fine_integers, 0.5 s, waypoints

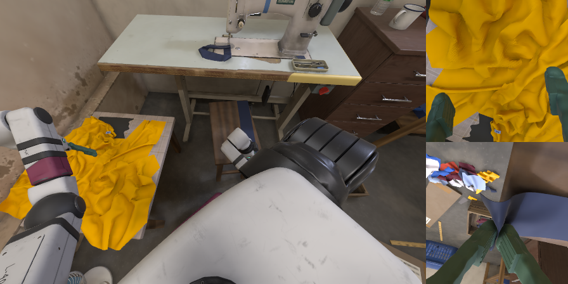R 189 -391 494, -35 -38 -86, 77 -63 -3, 2. L 562 212 679, 0 0 -100, 0 100 0, 100. Camera 101 -42 1160, 38 -32 -87, -64 -77 0
18937,-39120,49354,25646,12280,-7321,209,56192,21227,67902,-16,-31404,-14,10000

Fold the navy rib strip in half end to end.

13908,-35278,49972,28588,13388,-4486,537,56161,21222,67930,-18,-31415,-11,10000
